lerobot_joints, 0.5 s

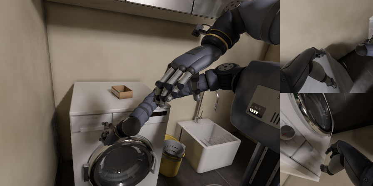R joints 57 35 -74 83 16 -97 -72, 620 -362 798, 48 -88 -6, 0 7 -100, 25, tips 15 19 124, 15 75 125, 6 44 75, -10 40 66, -21 39 60. L joints 114 17 -81 104 79 -98 85, 483 -17 1101, 0 0 -100, -100 0 0, 96, tips 15 12 123, 21 -106 124, 4 -106 125, -13 -107 122, -28 -104 102. Torso joints 607. Camera 704 274 1230, -35 -87 -34, -94 34 9
{"right_j1.pos": 57.4, "right_j2.pos": 34.7, "right_j3.pos": -73.8, "right_j4.pos": 82.6, "right_j5.pos": 16.3, "right_j6.pos": -97.2, "right_j7.pos": -72.2, "right_grip.pos": 26, "right_thumb_x.pos": 14.8, "right_thumb_y.pos": 19.2, "right_thumb_z.pos": 124.2, "right_index_x.pos": 15.2, "right_index_y.pos": 74.8, "right_index_z.pos": 125.1, "right_middle_x.pos": 6.0, "right_middle_y.pos": 43.7, "right_middle_z.pos": 74.5, "right_ring_x.pos": -10.0, "right_ring_y.pos": 40.4, "right_ring_z.pos": 66.4, "right_little_x.pos": -21.3, "right_little_y.pos": 39.1, "right_little_z.pos": 59.7, "left_j1.pos": 114.0, "left_j2.pos": 17.1, "left_j3.pos": -81.4, "left_j4.pos": 103.9, "left_j5.pos": 78.9, "left_j6.pos": -97.5, "left_j7.pos": 85.2, "left_grip.pos": 100, "left_thumb_x.pos": 15.1, "left_thumb_y.pos": 12.0, "left_thumb_z.pos": 123.1, "left_index_x.pos": 21.1, "left_index_y.pos": -105.7, "left_index_z.pos": 124.2, "left_middle_x.pos": 4.0, "left_middle_y.pos": -106.2, "left_middle_z.pos": 125.3, "left_ring_x.pos": -12.5, "left_ring_y.pos": -106.9, "left_ring_z.pos": 121.6, "left_little_x.pos": -28.1, "left_little_y.pos": -104.4, "left_little_z.pos": 102.2, "t1.pos": 606.6}

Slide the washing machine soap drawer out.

{"right_j1.pos": 57.4, "right_j2.pos": 31.3, "right_j3.pos": -75.8, "right_j4.pos": 76.4, "right_j5.pos": 13.7, "right_j6.pos": -97.0, "right_j7.pos": -71.7, "right_grip.pos": 26, "right_thumb_x.pos": 15.3, "right_thumb_y.pos": 19.0, "right_thumb_z.pos": 124.2, "right_index_x.pos": 15.0, "right_index_y.pos": 74.9, "right_index_z.pos": 125.1, "right_middle_x.pos": 6.0, "right_middle_y.pos": 43.3, "right_middle_z.pos": 74.5, "right_ring_x.pos": -10.1, "right_ring_y.pos": 40.0, "right_ring_z.pos": 66.3, "right_little_x.pos": -20.6, "right_little_y.pos": 38.7, "right_little_z.pos": 59.8, "left_j1.pos": 113.9, "left_j2.pos": 17.1, "left_j3.pos": -81.4, "left_j4.pos": 103.9, "left_j5.pos": 78.9, "left_j6.pos": -97.5, "left_j7.pos": 85.1, "left_grip.pos": 100, "left_thumb_x.pos": 15.1, "left_thumb_y.pos": 12.0, "left_thumb_z.pos": 123.1, "left_index_x.pos": 21.1, "left_index_y.pos": -105.7, "left_index_z.pos": 124.2, "left_middle_x.pos": 4.0, "left_middle_y.pos": -106.2, "left_middle_z.pos": 125.3, "left_ring_x.pos": -12.5, "left_ring_y.pos": -106.9, "left_ring_z.pos": 121.6, "left_little_x.pos": -28.1, "left_little_y.pos": -104.4, "left_little_z.pos": 102.2, "t1.pos": 606.6}
